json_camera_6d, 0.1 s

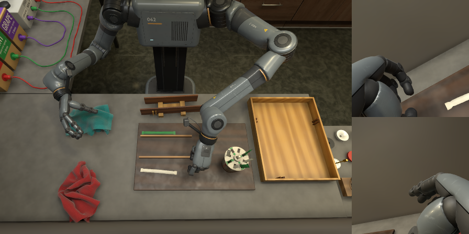R -347 18 817, 80 53 29, -23 71 -67, 96, tips 17 -13 122, 29 106 123, 6 107 125, -18 107 121. L 61 186 830, -27 45 85, 3 -88 47, 9, tips 17 -28 108, 26 -64 109, 6 -44 74, -13 -40 66. Base. Camera 945, 2 -41 -91
{"right": {"position": [-0.347, 0.018, 0.817], "rotation": [0.560, -0.468, -0.684, -0.230, 0.705, -0.671], "gripper": 0.096, "thumb": [0.017, -0.013, 0.122], "index": [0.029, 0.106, 0.123], "middle": [0.006, 0.107, 0.125], "ring": [-0.018, 0.107, 0.121]}, "left": {"position": [0.061, 0.186, 0.830], "rotation": [-0.964, -0.149, -0.221, 0.028, -0.880, 0.475], "gripper": 0.009, "thumb": [0.017, -0.028, 0.108], "index": [0.026, -0.064, 0.109], "middle": [0.006, -0.044, 0.074], "ring": [-0.013, -0.040, 0.066]}, "base": [0.000, 0.000, 0.000]}

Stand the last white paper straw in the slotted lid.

{"right": {"position": [-0.347, 0.018, 0.817], "rotation": [0.560, -0.469, -0.684, -0.229, 0.705, -0.671], "gripper": 0.096, "thumb": [0.017, -0.013, 0.122], "index": [0.029, 0.106, 0.124], "middle": [0.006, 0.107, 0.125], "ring": [-0.018, 0.107, 0.121]}, "left": {"position": [0.040, 0.203, 0.855], "rotation": [-0.927, -0.120, -0.356, -0.035, -0.916, 0.400], "gripper": 0.009, "thumb": [0.017, -0.028, 0.108], "index": [0.026, -0.064, 0.109], "middle": [0.006, -0.044, 0.075], "ring": [-0.013, -0.040, 0.066]}, "base": [0.000, 0.000, 0.000]}
